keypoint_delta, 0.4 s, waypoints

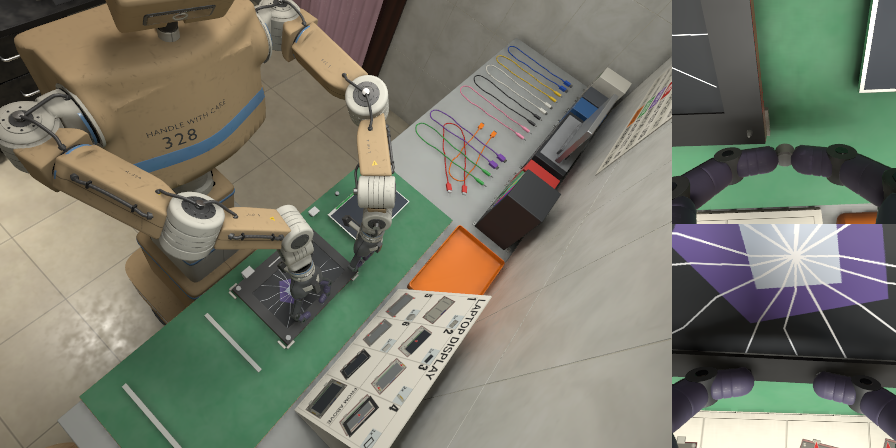R 159 988 305, 36 88 -31, 66 0 75, 36, tips 0 -27 130, 0 26 130. L 279 965 438, 11 99 -9, 66 -1 75, 7, tips 0 13 129, 0 -11 130. Base. Camera 1012, 18 85 49, 98 -21 0

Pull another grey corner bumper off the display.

R501502501502500502496501496t500501500i500501501 L551517550494499495504499506t500486491i500525481 B500500500
